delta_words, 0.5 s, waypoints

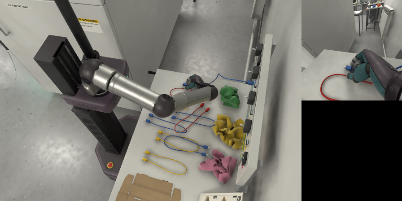R 31 1261 845, -67 71 21, 30 0 95, 15, tips 15 26 124, 15 68 125, 6 43 74, -10 40 66, -21 39 60. Base. Camera 1276, -12 85 51, 99 14 0

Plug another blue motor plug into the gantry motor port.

R right 0 close 9t500506500i500493500r500499499l499500499 B500500500
